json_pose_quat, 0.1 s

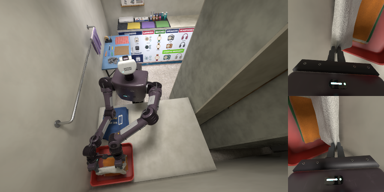R 733 -133 236, 54 16 -83, 79 23 56, 8. L 683 41 236, 53 15 -83, -80 -23 -56, 8. Base. Camera 608 225 1212, -51 -10 -85, -16 99 -2
{"right": {"position": [0.733, -0.133, 0.236], "rotation": [0.177, 0.574, 0.764, 0.236], "gripper": 0.008}, "left": {"position": [0.683, 0.041, 0.236], "rotation": [0.231, -0.765, 0.575, -0.176], "gripper": 0.008}, "base": [0.000, 0.000, 0.000]}

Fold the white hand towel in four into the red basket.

{"right": {"position": [0.733, -0.134, 0.236], "rotation": [0.177, 0.575, 0.763, 0.236], "gripper": 0.004}, "left": {"position": [0.683, 0.041, 0.237], "rotation": [0.232, -0.764, 0.576, -0.175], "gripper": 0.006}}
